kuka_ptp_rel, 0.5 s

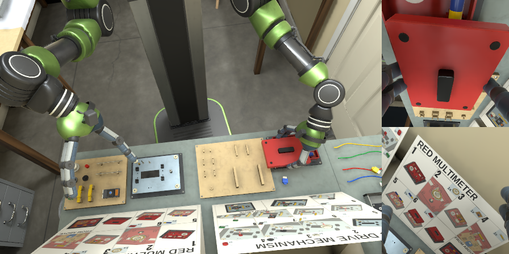R joints 15 -7 125 40 -105 28, 523 -215 357, 78 15 -61, 51 -72 48, 126, tips 0 -75 146, 12 74 147, -12 74 147. L joints 25 0 74 46 -54 135, 467 278 64, -4 -37 -93, 99 -12 0, 89, tips 0 53 145, 12 -54 146, -12 -53 146. Torso joints 843. Base. Camera 731 -19 845, -48 1 -88, 20 98 -10

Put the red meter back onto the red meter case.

L: PTP_REL {A1 4.32, A2 0.77, A3 -1.43, A4 0.92, A5 -2.22, A6 -4.07}
L: GRIP(74.8)
